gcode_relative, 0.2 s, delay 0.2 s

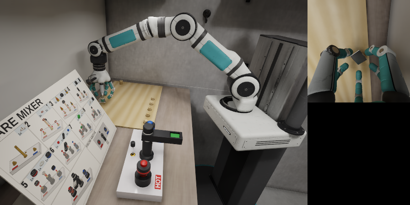R 691 -237 47, 0 0 -100, 20 -98 0, 60, tips 0 -38 147, 36 -11 146, 22 31 146, -22 31 146, -36 -12 147. Base. Camera 577 654 501, -17 -86 -48, -99 15 7

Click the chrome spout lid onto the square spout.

G91 G1 X-0.1 Y0.5 Z-0.6 A0.0 B0.0 C0.0 S59.5
